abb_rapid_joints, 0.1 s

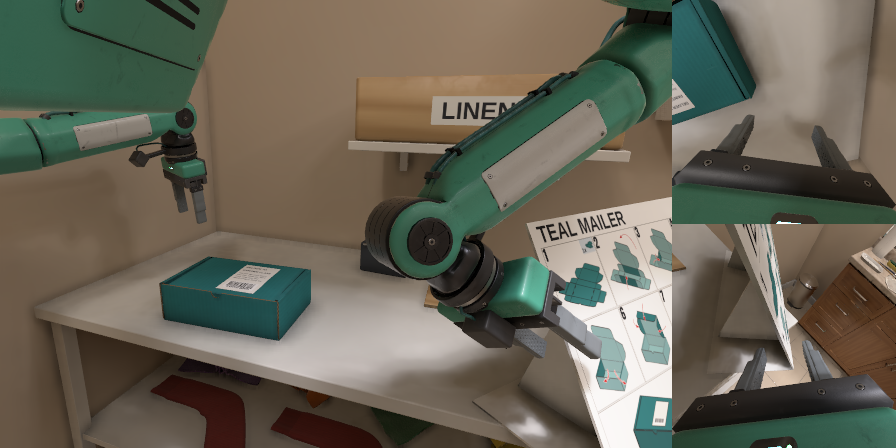R joints 69 57 -146 136 29 -112 -26, 208 -456 150, 8 -81 -59, -76 -43 49, 50. L joints 48 12 -46 71 36 -91 -9, 708 98 167, 17 -4 -99, 72 69 9, 80. Torso joints 818. Base. Camera -163 -215 377, 97 -1 -26, -1 -100 2
T_ROB_R: MoveAbsJ [69.4,56.9,-146.5,135.7,29.5,-111.7,-25.6], vmax, fine, tool0;
T_ROB_R: g_MoveTo 50.2;
T_ROB_L: MoveAbsJ [47.7,12.3,-46.0,71.3,36.1,-90.8,-9.4], vmax, fine, tool0;
T_ROB_L: g_MoveTo 80.2;
Set_torso [818.1];
Set_base [0.0,0.0,0.0];

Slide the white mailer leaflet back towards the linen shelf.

T_ROB_R: MoveAbsJ [67.7,60.5,-145.2,133.1,25.3,-109.3,-29.7], vmax, fine, tool0;
T_ROB_L: MoveAbsJ [47.7,12.3,-46.0,71.2,36.1,-90.8,-9.4], vmax, fine, tool0;
